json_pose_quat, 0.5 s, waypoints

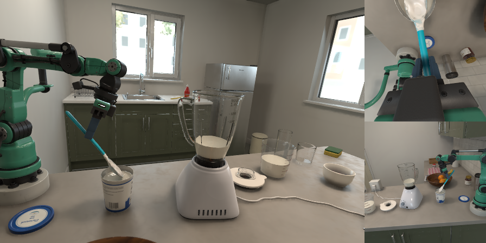R 218 -148 233, -38 1 -93, -1 -100 0, 15. Camera 266 -685 405, 35 90 -25, 94 -34 7
{"arm": {"position": [0.218, -0.148, 0.233], "rotation": [0.002, -0.981, 0.005, 0.193], "gripper": 0.015}}

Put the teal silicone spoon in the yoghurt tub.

{"arm": {"position": [0.236, -0.148, 0.157], "rotation": [0.002, -0.976, 0.004, 0.219], "gripper": 0.000}}
